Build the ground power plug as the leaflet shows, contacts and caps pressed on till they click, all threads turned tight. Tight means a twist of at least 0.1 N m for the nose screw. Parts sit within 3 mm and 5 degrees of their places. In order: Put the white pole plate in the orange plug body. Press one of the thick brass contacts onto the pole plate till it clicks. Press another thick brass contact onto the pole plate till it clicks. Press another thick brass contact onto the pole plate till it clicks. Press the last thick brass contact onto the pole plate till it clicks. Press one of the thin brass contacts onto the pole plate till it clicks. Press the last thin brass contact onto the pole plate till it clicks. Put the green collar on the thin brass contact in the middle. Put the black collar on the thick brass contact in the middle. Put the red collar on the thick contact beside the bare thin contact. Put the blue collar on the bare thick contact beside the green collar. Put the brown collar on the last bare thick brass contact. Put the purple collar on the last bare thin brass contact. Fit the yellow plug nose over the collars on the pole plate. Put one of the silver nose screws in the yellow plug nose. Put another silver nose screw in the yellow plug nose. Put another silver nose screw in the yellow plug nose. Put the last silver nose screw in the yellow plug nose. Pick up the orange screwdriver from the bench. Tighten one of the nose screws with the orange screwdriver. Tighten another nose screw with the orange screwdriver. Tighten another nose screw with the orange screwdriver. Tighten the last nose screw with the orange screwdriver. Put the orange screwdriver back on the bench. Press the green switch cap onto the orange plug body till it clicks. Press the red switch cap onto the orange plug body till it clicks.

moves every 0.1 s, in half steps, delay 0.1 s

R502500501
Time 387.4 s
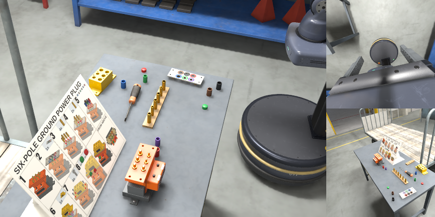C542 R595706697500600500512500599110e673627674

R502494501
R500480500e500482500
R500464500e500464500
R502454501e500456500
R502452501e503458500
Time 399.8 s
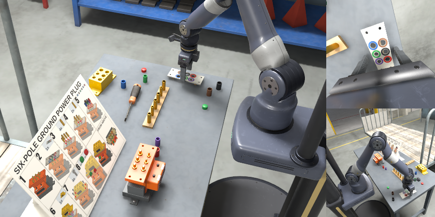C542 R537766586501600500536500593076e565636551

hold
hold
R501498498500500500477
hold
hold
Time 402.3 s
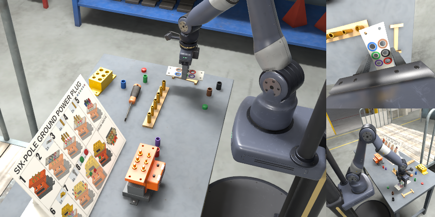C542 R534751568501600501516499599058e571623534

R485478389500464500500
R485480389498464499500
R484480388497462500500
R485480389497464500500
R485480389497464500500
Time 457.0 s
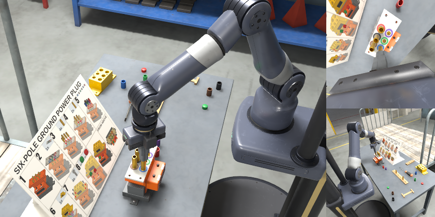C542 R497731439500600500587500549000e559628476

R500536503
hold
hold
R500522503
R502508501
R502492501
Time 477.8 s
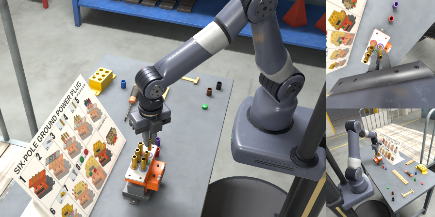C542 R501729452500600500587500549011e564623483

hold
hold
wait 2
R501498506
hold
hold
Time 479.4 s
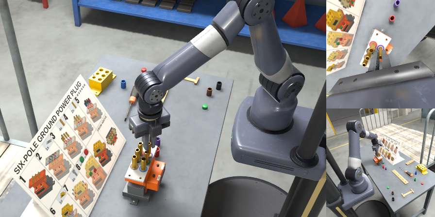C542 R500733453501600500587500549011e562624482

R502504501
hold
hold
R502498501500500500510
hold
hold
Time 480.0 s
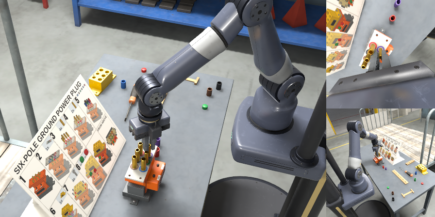C542 R500735453501600500587500549011e561625482

hold
R503492502
R502482504
R500476503
R502478501
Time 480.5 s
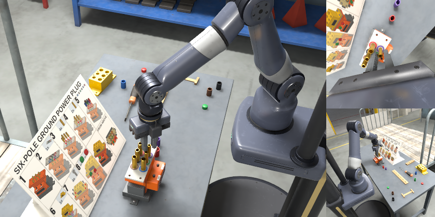C542 R501733453500600500587500549021e562624482

R502482501
hold
hold
R502500501500500500479
hold
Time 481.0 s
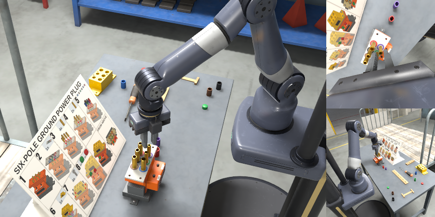C542 R500730453500600500587500549021e564623483

hold
hold
hold
hold
hold
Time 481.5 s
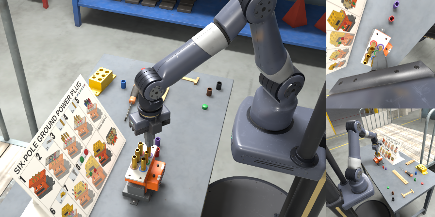C542 R500730453500600500587500549000e564623483

R503506502
R503512502
R500518503
R500526503
R502532501
R500536503
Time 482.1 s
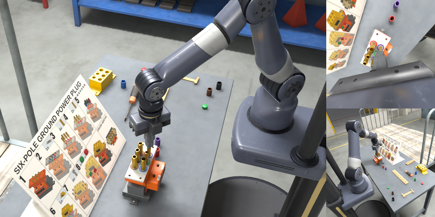C542 R501731453500600500587500549000e563623482

hold
hold
R500522503
R500506503
R500490503
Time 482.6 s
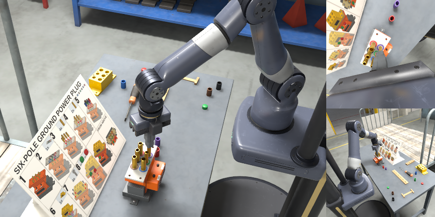C542 R501731453500600500587500549000e563624482

R501474506
R501466516
R500472530500500500536
R497488560
R494508588
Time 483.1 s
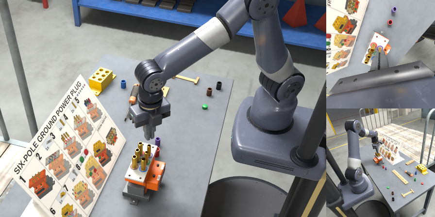C542 R500725457501600500587499549008e566622485

R493520602
R494524605
R495524606
R494526608
R493526607
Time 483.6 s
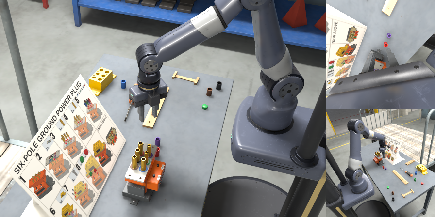C542 R499731485501600500587499549036e565620495

R494526605
R494524605
R494524605
R493526607
R493526607
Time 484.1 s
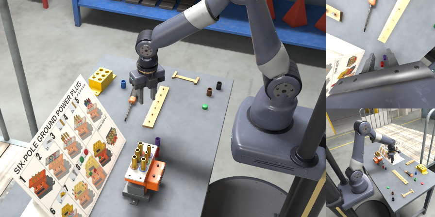C542 R497738514501600499587500549036e560623506

R494526605
R495524604
R494524605
R494524605
R494526608
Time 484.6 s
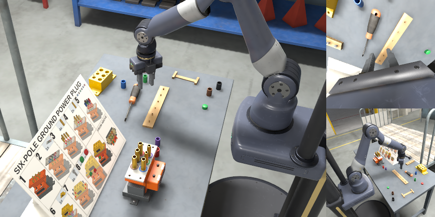C542 R495745543501600499587500549036e554628520

R494526605
R494524605
R493524602
R496524589
R496526572
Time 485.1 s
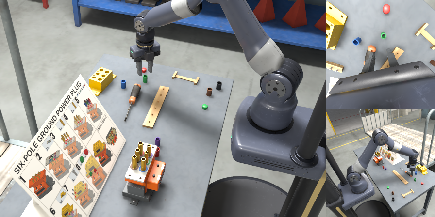C542 R493753572501600499587500549036e549638536

R498524543
R500522517
R502514501
hold
hold
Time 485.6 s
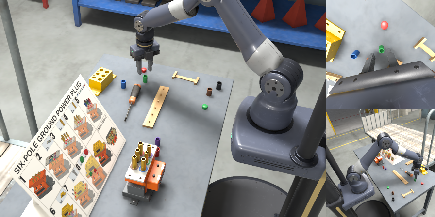C542 R493758580501600500587499549036e546645543

hold
hold
R503498500499500502500
R502498497
hold
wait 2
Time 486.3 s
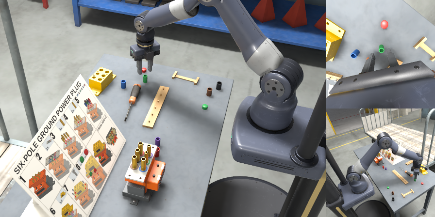C542 R493758579500600499587500549036e547645543

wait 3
R504516501
R504534501
R504538501
R504530501
R503516500
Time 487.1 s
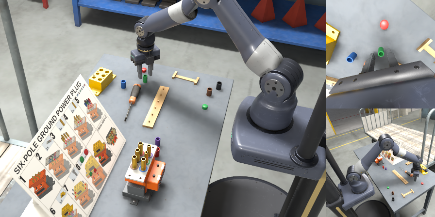C542 R494765579500600499587500549036e545648544

hold
hold
R503498500500500500478
hold
hold
hold
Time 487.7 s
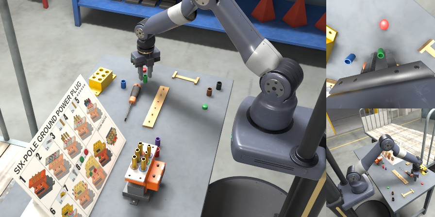C542 R494766579500600499587500549030e544649545

hold
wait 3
R501482498
R501466496
R503456472
R505452446
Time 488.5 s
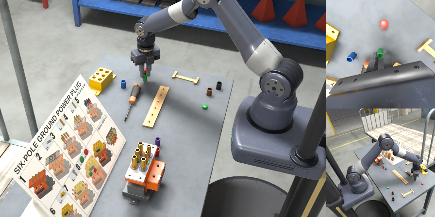C542 R494764579500600499587500549017e545647544

R506450419
R508454403
R507460393
R507466393
R509466392
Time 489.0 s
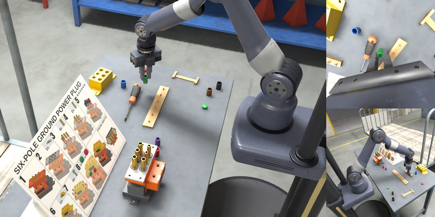C542 R495751557500600500587500549017e550634530

R509466392
R507466393
R507466393
R507466393
R507468393
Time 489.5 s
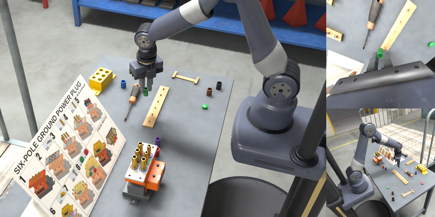C542 R496742528500600500587500549017e557625514

R507468393
R506466392
R506466392
R507466393
R507466393
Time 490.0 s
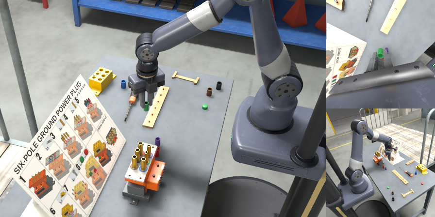C542 R497733498500600500587500549017e563621501

R507466393
R507466393
R508466396
R506470395
R505476396
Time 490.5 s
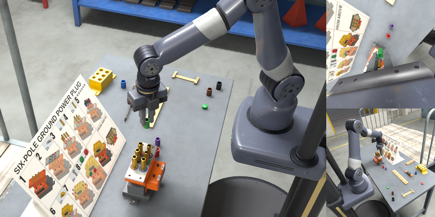C542 R498724468500600500587500549017e567620490

R506488409
R507498428
R504510458
R501518486500500500500
R501514498
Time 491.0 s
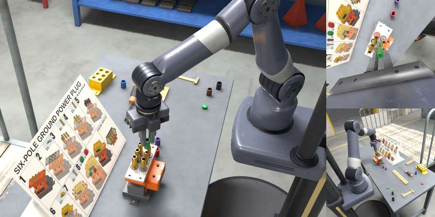C542 R499722446500600500587500549017e565623481

hold
hold
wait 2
R500498503
R501498506
hold
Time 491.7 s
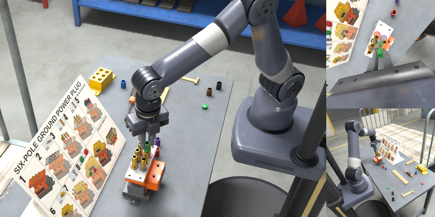C542 R499724446500600500587500549017e564623481

hold
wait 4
R502508501
R500516500
R500518500
R502514501
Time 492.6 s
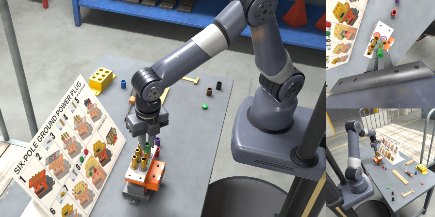C542 R499725446501600500587499549017e563624480

R500508503
hold
hold
hold
R502512501
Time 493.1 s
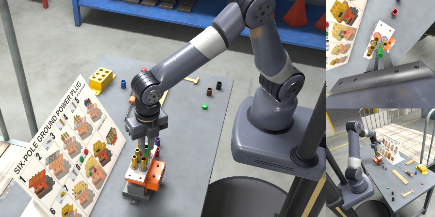C542 R499728446501600500587499549017e562625480

R502528501
R502538501
R502538501
R502528501
R502516501
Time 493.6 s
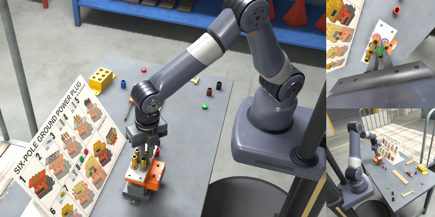C542 R499736446501600500587499549017e559627478

hold
hold
R500502503500500500510
R500502503500500500507
hold
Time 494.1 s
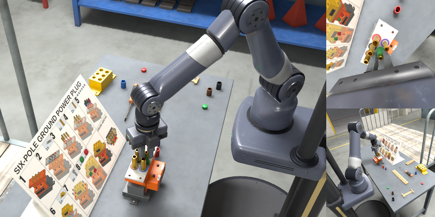C542 R499737446500600500587500549022e559628478

hold
R503498502
hold
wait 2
R502484501
R502466501
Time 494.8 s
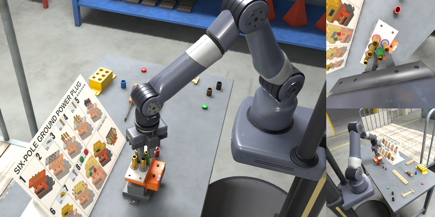C542 R499737446500600500587499549024e559628478

R503442502
R504428508
R517442530
R531466556500500500514
R544486578
